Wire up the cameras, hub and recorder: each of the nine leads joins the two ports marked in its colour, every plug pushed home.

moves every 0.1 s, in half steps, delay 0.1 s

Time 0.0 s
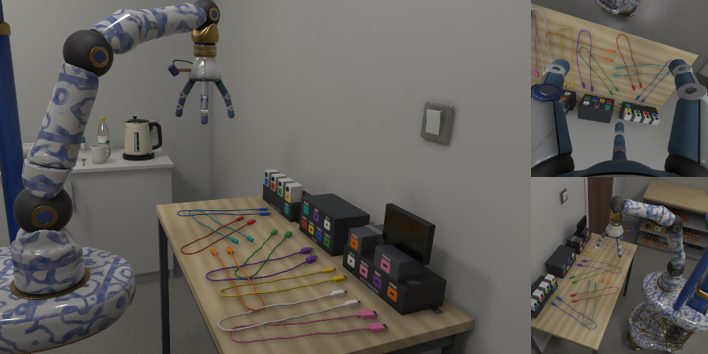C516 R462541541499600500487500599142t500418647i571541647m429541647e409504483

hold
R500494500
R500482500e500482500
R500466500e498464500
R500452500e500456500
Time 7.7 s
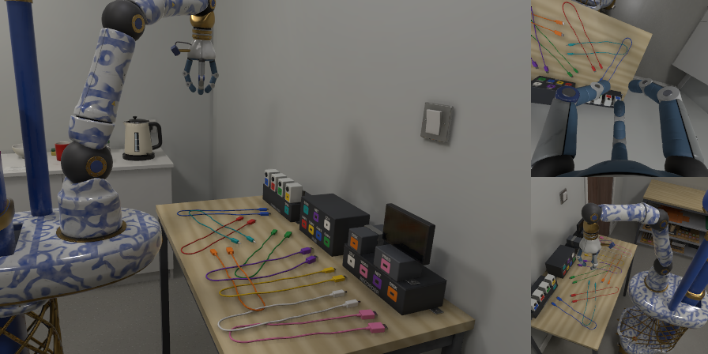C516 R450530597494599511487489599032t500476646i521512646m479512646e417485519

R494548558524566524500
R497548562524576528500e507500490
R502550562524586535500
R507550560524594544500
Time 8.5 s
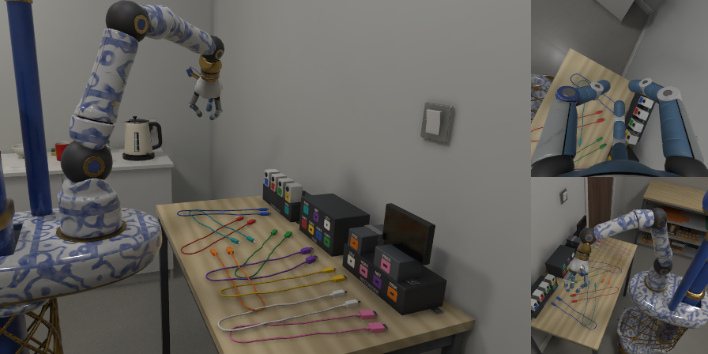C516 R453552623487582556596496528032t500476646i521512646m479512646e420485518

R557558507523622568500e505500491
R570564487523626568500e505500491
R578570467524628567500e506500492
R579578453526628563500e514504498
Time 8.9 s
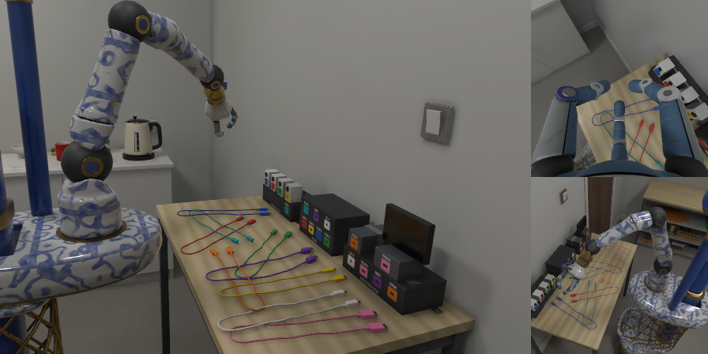C516 R466565624509570571570546446032t500476646i521512646m479512646e421486516

R572588448528622555500
R558592454525606542500
R537588463519586528500
R520582470517572520500e560532523
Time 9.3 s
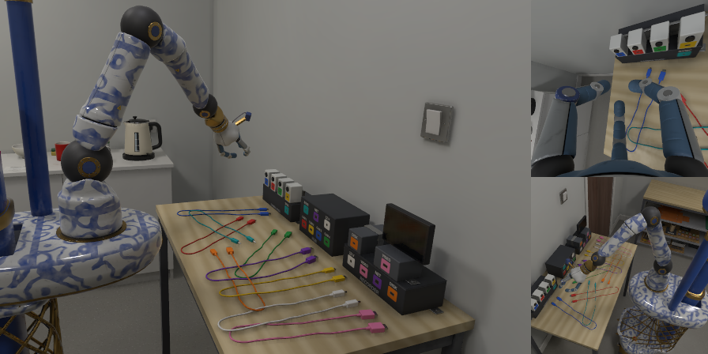C516 R481583614540567562490571430032t500476646i521512646m479512646e428488517

R509570469514564516500e562536519
R504558466510556514500e559538513
R499548463508550511500e553536507
R494538463504544509500e546534506
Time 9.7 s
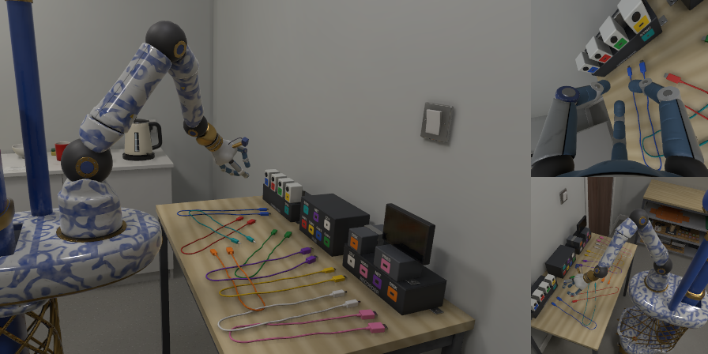C516 R484598606557568546452573451032t500476646i521512646m479512646e441495520

R493528465503538506500e539530502
R494522468504532505500e533526501
R495516475503524504500e525520500
R496508482501516503500e516514499
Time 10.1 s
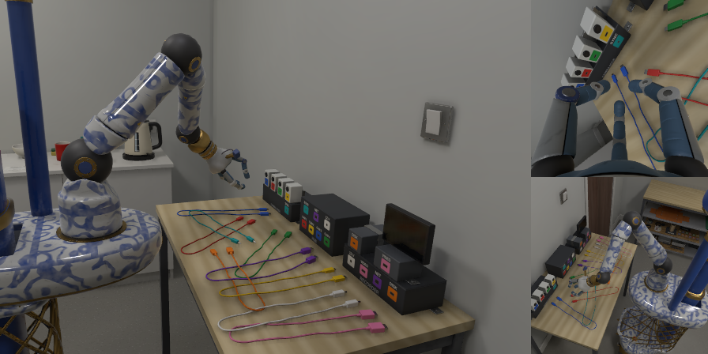C516 R483603599564570531437571469032t500476646i521512646m479512646e450502521

R497504489499510502500e509508500
hold
hold
hold
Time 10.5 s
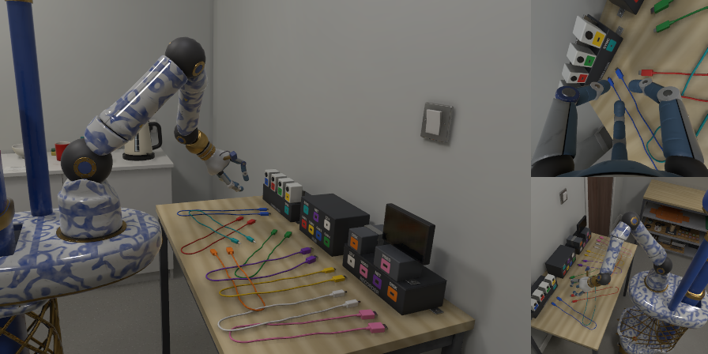C516 R482604597565571527435571472032t500476646i521512646m479512646e452504521

R503510508500502500500
R506520523500506500500
R512536547500510500500
R516550565501514498500
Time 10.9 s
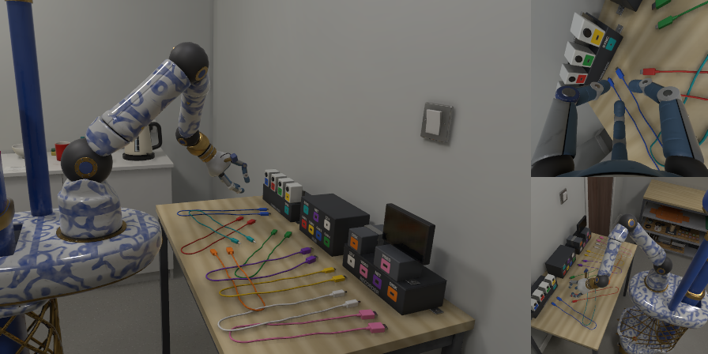C516 R483607600566571525434570474032t500476646i521512646m479512646e454507524

R519560575503516499500
R518562577503518499500
R517554567501516498500
R514544555501512498500
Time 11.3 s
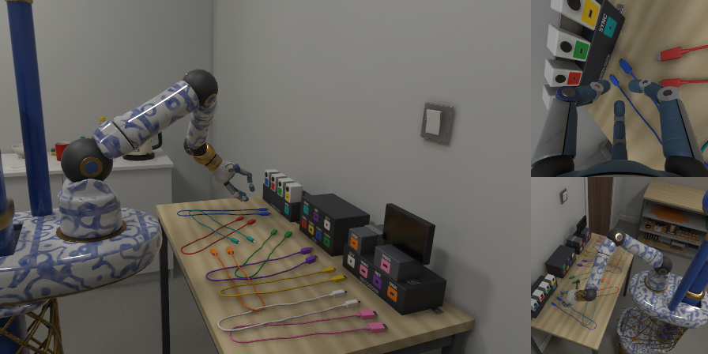C516 R487621615569571516431571483032t500476646i521512646m479512646e458523540

R508528536503508499500
R504516522
R503506511
R501502503500500500500
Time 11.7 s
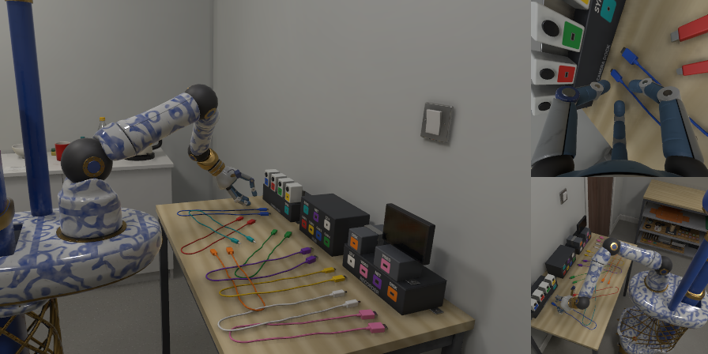C516 R489627622570571513431571487032t500476646i521512646m479512646e457533549

R500500500
hold
R502500501
R516504504
R533512510500502500500
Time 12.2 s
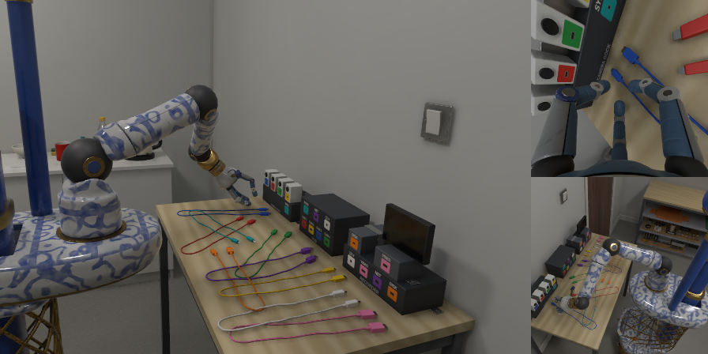C516 R489627623570571513431571487032t500476646i521512646m479512646e457533550

R549520514
R553526514500502500500
R537528511
R520528506
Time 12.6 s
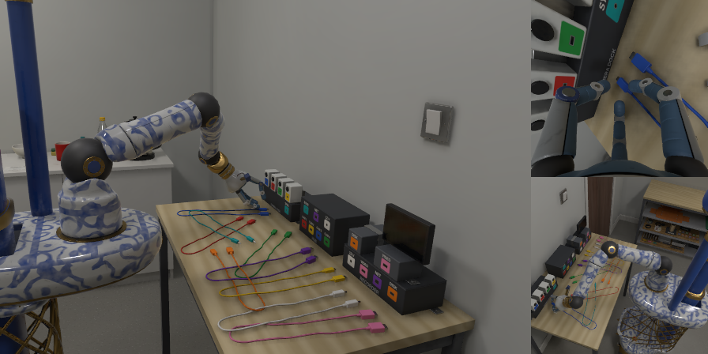C516 R499631625570571511430570488032t500476646i521512646m479512646e459539551

R506520501
R503512499
Ri501503501m499503501
R503508499m499505502
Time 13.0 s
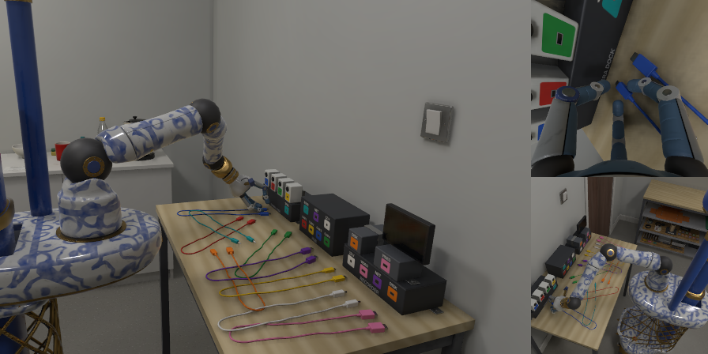C516 R501635626570571512430571488030t500476646i521509645m480509645e459543552

Ri501505502
Ri501506502m498506502
Rm498507502
R504508497500502500500i501507502m498508502
R503510495500504500500t500502500i499504502m501505502
R503512495t500508500i494500501m506500501
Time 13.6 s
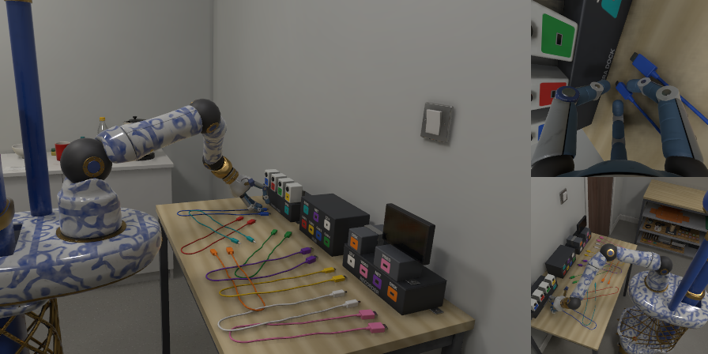C516 R501635626570571511430571489029t500476646i520509646m480509646e459543552

R504512497t500511500i490497501m510498501
R503512499t500511500m510498501
R503510499t500503499i495501499m505501499
Rt500505496i491499495m509499495
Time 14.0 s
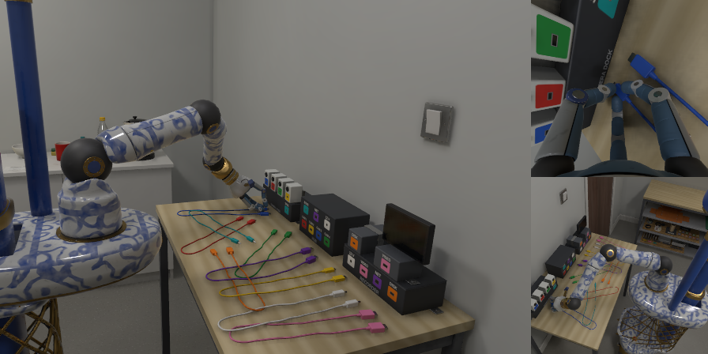C516 R501636626570571511430571490011t500487646i513503646m486503646e459544552

R503508499t500508494i485496491m515497491
Rt500509495i485496492m515496492
hold
R501500498t500502499
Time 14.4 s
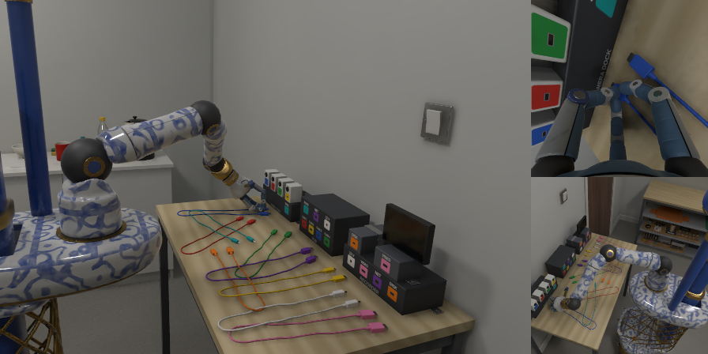C516 R501637626570571511430571490005t500493642i512501644m487501644e459544552

R501492498m515498493
R500478500
R500464500
R501462498
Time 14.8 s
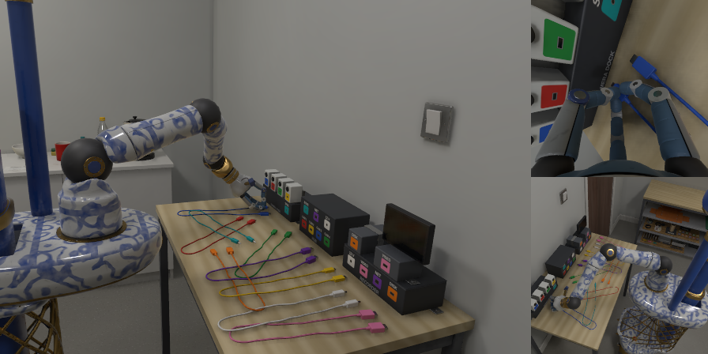C516 R501633626570571511430571490005t500493642i512501644m487501644e459543552

R501470498
R500482500
R497494501
hold
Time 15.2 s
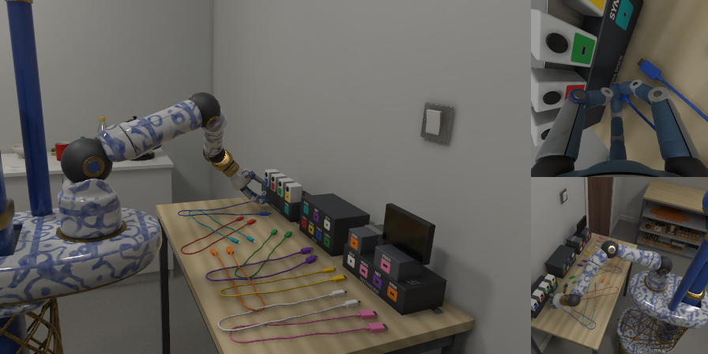C516 R502628625570571511430571490005t500493642i512501644m487501644e459538550

Ri485498493m515498493
R500498500
R495490506500498500500
R485480515500494500500
R471466530500488500500
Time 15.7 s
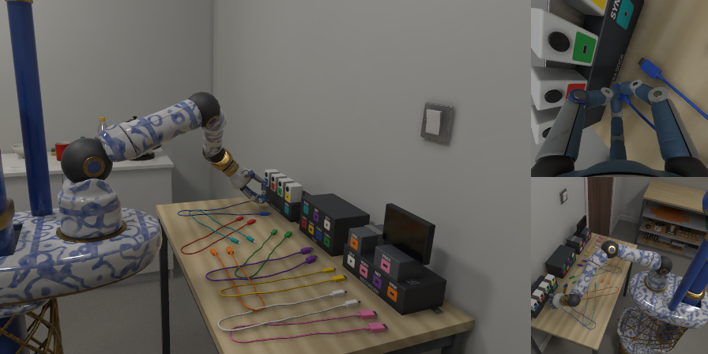C516 R501627626570571511430571489005t500493642i512502644m487501644e458538551

R457454543501482498500
R449452555501478498500e483480507
R452456558500476500500t500501500e484486510
R476472551500482500500e490500511
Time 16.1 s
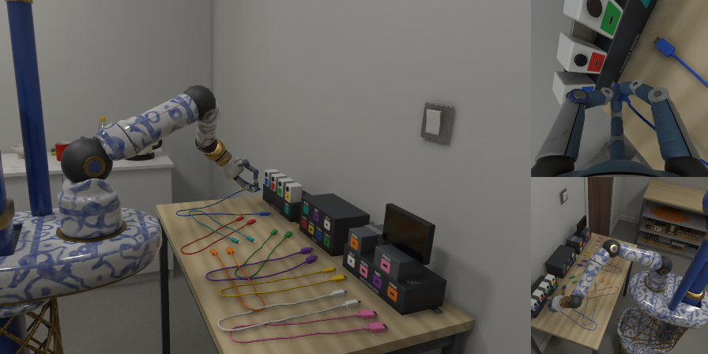C516 R492618635568570520433571481005t500493642i512502644m487501644e455534552

R499488540500488500500
R519504528
R528510519
R526508511503498499500
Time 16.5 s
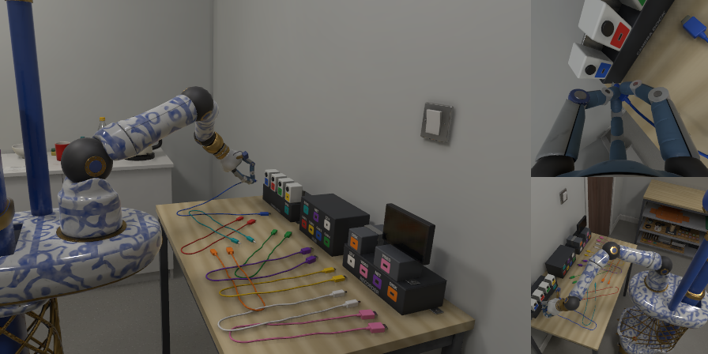C516 R491615644566570526435571474005t500493642i512502644m487501644e454536554

R517504507m516498493
R509500500i484497492
R504500502
hold
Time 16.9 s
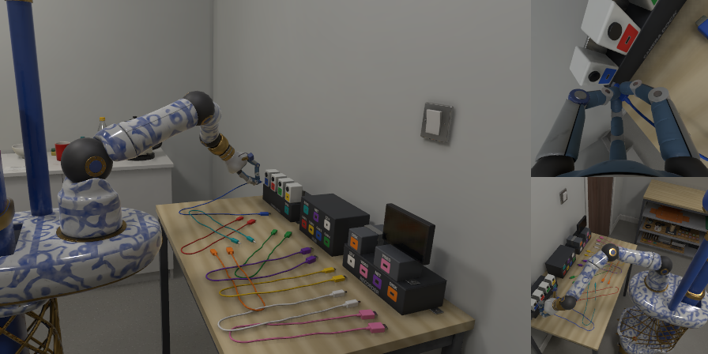C516 R495617646566570527435571474005t500493642i512502644m487502644e454538555

hold
Rm516498492
Ri484498492
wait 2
R504500500
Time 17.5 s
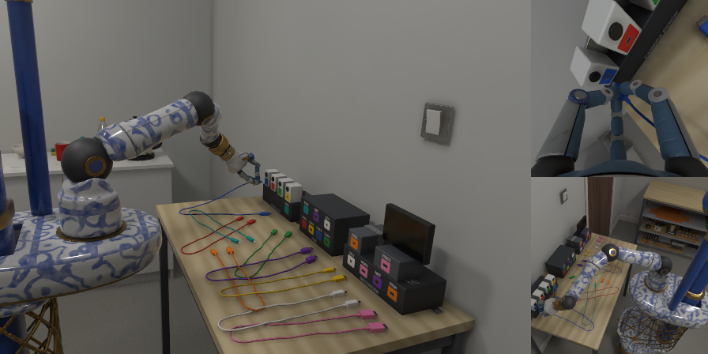C516 R495617646566570527435572474005t500493642i512502644m487502644e454538555

R509500500499502497500
R512500502
R513500505
R513500505
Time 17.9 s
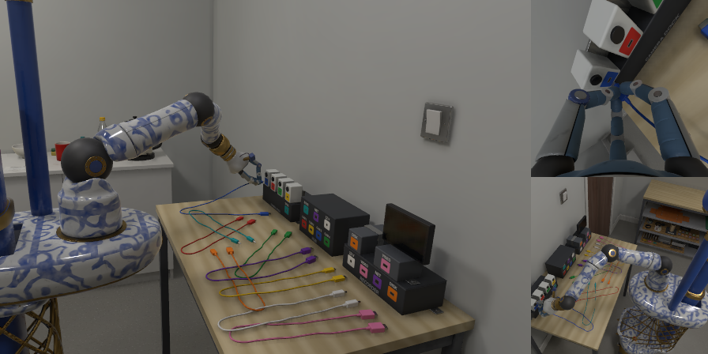C516 R497617647567569526436572475005t500493642i512502644m487502644e454539556

R512500504
R511498506
R512498504t500502499i486497493m514497493
R510500503i486496493
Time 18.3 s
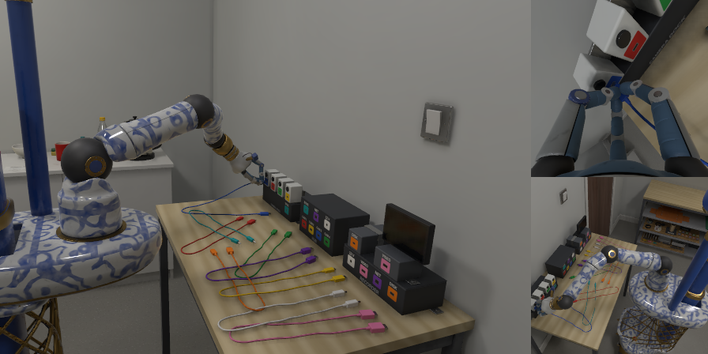C516 R499617648567569526436572475005t500494642i512502644m488502644e454541556

hold
hold
R509502500
R511504501t500505497i481493489m519494489
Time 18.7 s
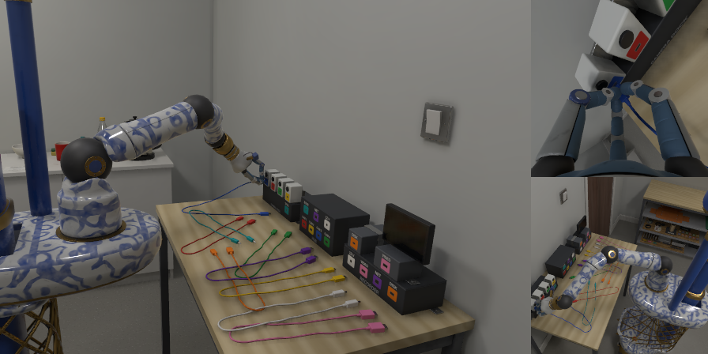C516 R499616648567569526436572474005t500494642i512503644m487502644e454541556

R515504501t500506496i480492487m521493487
R515502501
R515502501i480492488
hold
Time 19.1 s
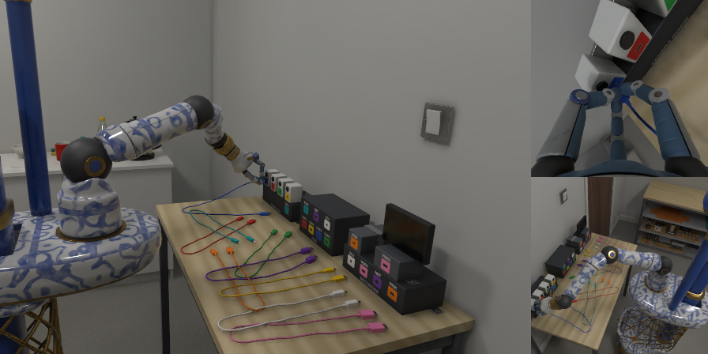C516 R500617648567569527436572474003t500496640i511503644m487502644e454541556

Rt500504498
hold
Rm522494487
hold
R516504499
hold
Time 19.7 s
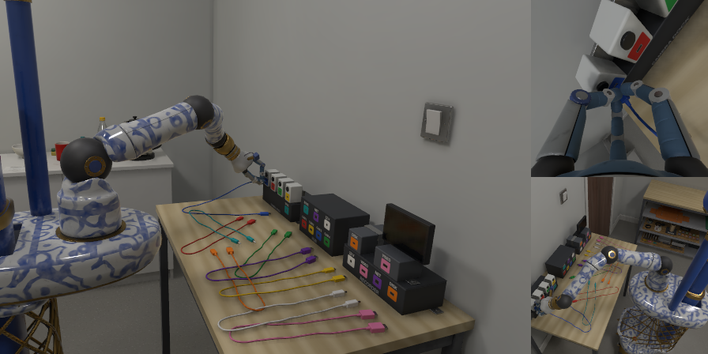C516 R500617648567569527435572474003t500496641i511503644m488502644e454541556

Rt500503498
hold
Ri480493488
Rt500502499i484494492m516494491
R509502500t500501500i494498498m506498498
R504500500500500500500t500499500i501500500m500500501
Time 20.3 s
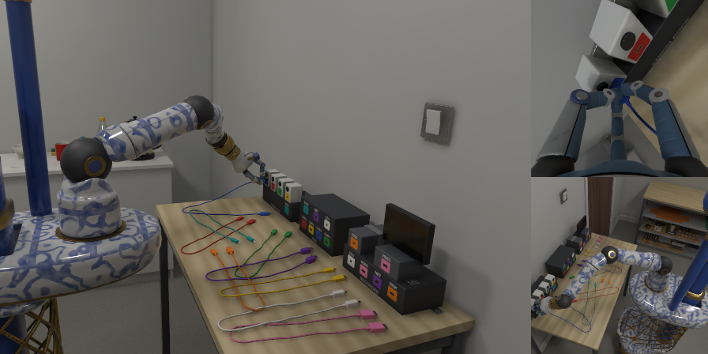C516 R500617648567569527435572474003t500496640i511503644m487502644e454541556

R504500500t500499500m499501500
R503502499t500498500i501500500
R498502499501500494500t500497500i502501500m499501499
R496500498504500488500t500491502i505504501m496504500
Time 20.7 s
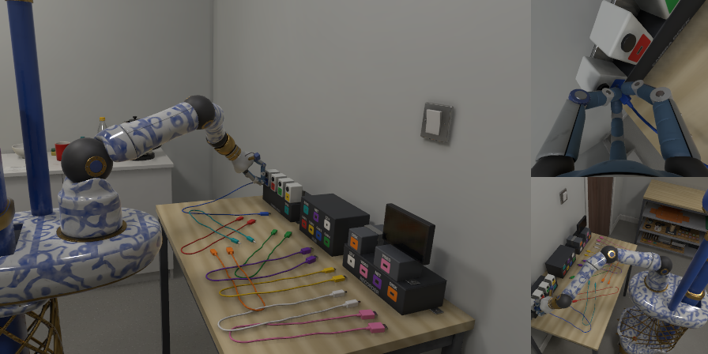C516 R501617648567569527436572475007t500495641i513504644m485503645e454541556

R495496497506500485500t500487504i507506501m494507501
R493496496507500481500t500487505i506506502m495507502
R488494496507500481500t500490504
R486494493506500485500t500491503i502503501m499503501
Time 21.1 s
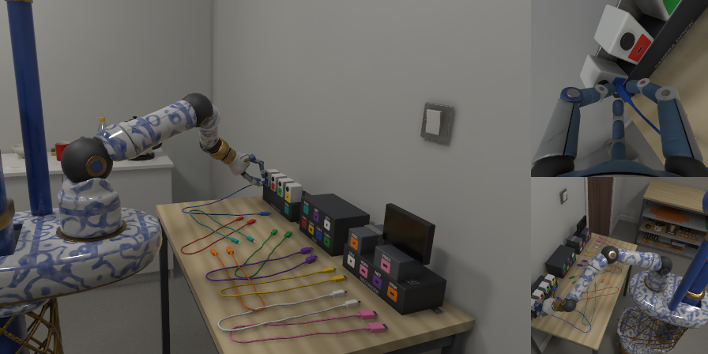C516 R499616648576558530447582478026t500482645i520510646m480510646e452539557

R480496490506498489500t500492502
R475500487505498491500t500497501
R476502490
R481504493t500501500
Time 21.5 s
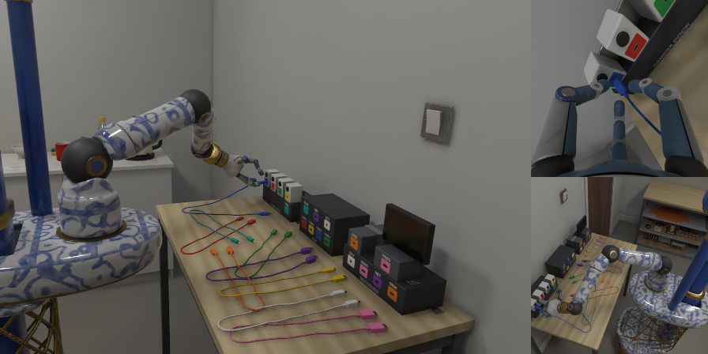C516 R495615646579552533452586481032t500475647i521512646m479512646e451537557

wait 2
R500500500
hold
Rt500503500i498499500m502499500
R500500500501502498500t500506500i496498500m504498500
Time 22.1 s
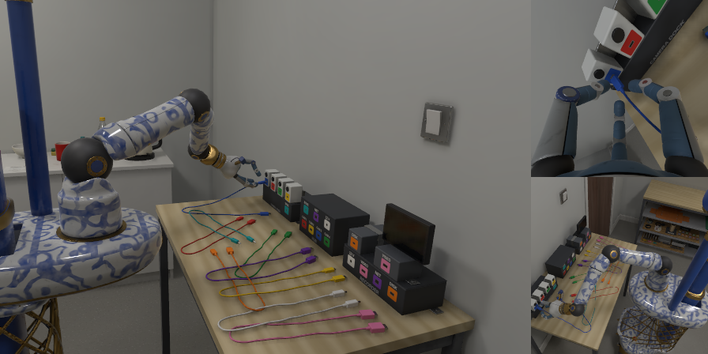C516 R493616645579552533452586481032t500476647i521512646m479512646e451537557

R497502501501506498500
R496508503500508500500t500506500i496498500m504498500
R496512503500508500500t500506500i496498500m504498500
R498514504500506500500t500505500i496498500m504498500
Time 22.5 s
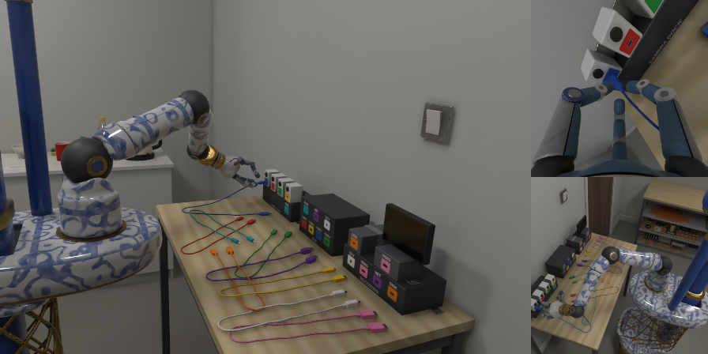C516 R493617645581551530452586483022t500482647i517510646m483510647e450538559

R499512502500504500500t500506500i496498500m504498500
R502506501t500506500i496498500m504497500
R502504501500502500500t500506500i496498500m504497500
R502502501t500506500i496498500m504497500
